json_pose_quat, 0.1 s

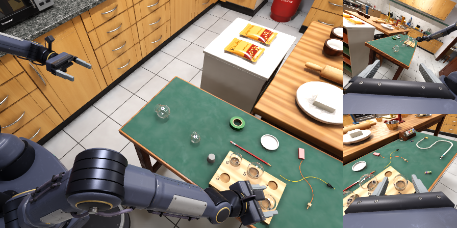R 549 -658 80, 69 -51 -52, -59 -81 0, 65. L 468 188 162, 34 -91 -23, -87 -40 29, 110. Base. Camera 237 -561 774, 42 41 -81, 67 -74 -2
{"right": {"position": [0.549, -0.658, 0.080], "rotation": [0.153, 0.828, -0.270, 0.467], "gripper": 0.065}, "left": {"position": [0.468, 0.188, 0.162], "rotation": [0.427, 0.702, -0.347, 0.453], "gripper": 0.110}, "base": [0.000, 0.000, 0.000]}

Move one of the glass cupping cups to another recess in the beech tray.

{"right": {"position": [0.558, -0.666, 0.057], "rotation": [0.153, 0.827, -0.271, 0.468]}}
